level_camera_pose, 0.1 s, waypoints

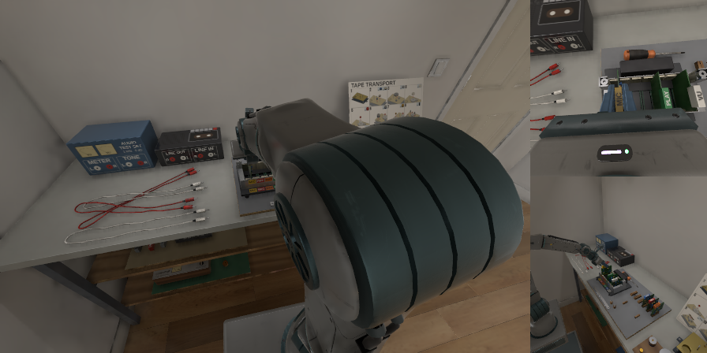R -57 370 547, -14 74 66, 98 -1 22, 12. Base. Camera 504, 0 65 76, 100 0 0
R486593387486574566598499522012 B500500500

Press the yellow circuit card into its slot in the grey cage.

R486601387485573566598500522000
